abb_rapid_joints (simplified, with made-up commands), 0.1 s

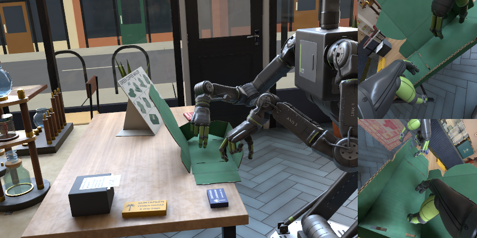R joints 40 17 -38 86 59 -77 -47, 512 -36 809, 14 0 -99, 14 99 2, 71, tips 15 4 124, 24 89 126, 6 90 125, -10 40 67, -22 39 59. L joints 15 34 -31 129 17 -89 40, 410 167 817, 0 0 -100, -100 8 0, 69, tips 15 -5 124, 23 -89 125, 6 -89 125, -10 -41 66, -22 -39 60. Torso joints 388. Base. Camera 641 1321 1329, -3 -96 -29, -100 5 -7
T_ROB_R: MoveAbsJ [40.2,17.1,-37.6,86.4,59.2,-76.8,-46.8], v10, fine, tool0;
T_ROB_R: g_MoveTo 70.6;
T_ROB_R: Set_thumb [15.3,4.1,124.5];
T_ROB_R: Set_index [24.1,89.5,125.5];
T_ROB_R: Set_middle [6.5,89.9,124.9];
T_ROB_R: Set_ring [-9.9,40.2,66.6];
T_ROB_R: Set_little [-21.6,39.2,59.2];
T_ROB_L: MoveAbsJ [14.8,34.3,-31.1,129.5,16.7,-89.4,39.8], v10, fine, tool0;
T_ROB_L: g_MoveTo 69.5;
T_ROB_L: Set_thumb [15.1,-4.5,124.4];
T_ROB_L: Set_index [23.4,-89.0,125.0];
T_ROB_L: Set_middle [5.9,-88.9,125.1];
T_ROB_L: Set_ring [-9.6,-40.7,66.3];
T_ROB_L: Set_little [-21.6,-38.7,60.0];
Set_torso [388.3];
Set_base [0.0,0.0,0.0];

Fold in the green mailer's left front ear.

T_ROB_R: MoveAbsJ [38.9,17.0,-37.9,85.0,58.9,-74.9,-48.5], v150, fine, tool0;
T_ROB_R: Set_thumb [15.3,4.2,124.5];
T_ROB_R: Set_index [24.1,89.6,125.5];
T_ROB_R: Set_middle [6.5,89.8,124.9];
T_ROB_R: Set_ring [-10.0,40.3,66.7];
T_ROB_R: Set_little [-21.4,39.1,59.0];
T_ROB_L: MoveAbsJ [14.1,32.2,-32.6,128.2,12.4,-90.2,42.6], v150, fine, tool0;
T_ROB_L: g_MoveTo 69.7;
T_ROB_L: Set_thumb [15.0,-4.4,124.4];
T_ROB_L: Set_index [23.5,-88.5,125.0];
T_ROB_L: Set_middle [5.9,-89.1,125.2];
T_ROB_L: Set_ring [-9.6,-40.7,66.4];
T_ROB_L: Set_little [-21.5,-38.6,60.0];
Set_base [0.0,0.1,0.0];
